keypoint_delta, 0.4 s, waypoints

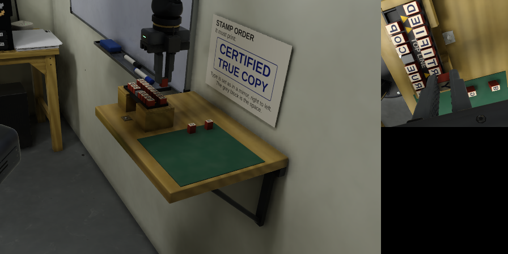R -35 358 930, 0 100 -1, 85 0 53, 16. Base. Camera 1304, 4 47 88, 100 -9 0

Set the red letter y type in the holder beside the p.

R423510547513501509485501493 B500500501
